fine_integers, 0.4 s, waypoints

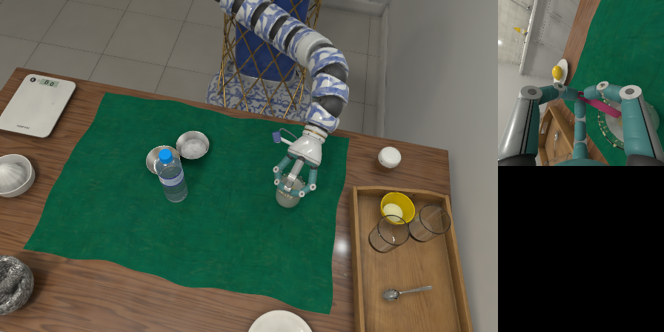R 872 185 129, 85 -24 -47, -45 14 -88, 12, tips 0 -14 132, 13 6 133, -13 6 133. Camera 1280 133 986, -47 -6 -88, -20 98 5
87168,18463,12881,-13555,18130,-10836,1213,0,-1361,13180,1285,633,13266,-1291,607,13298

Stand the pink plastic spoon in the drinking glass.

87152,18466,12844,-13560,18130,-10836,1587,0,-1664,13192,1488,731,13274,-1495,706,13306
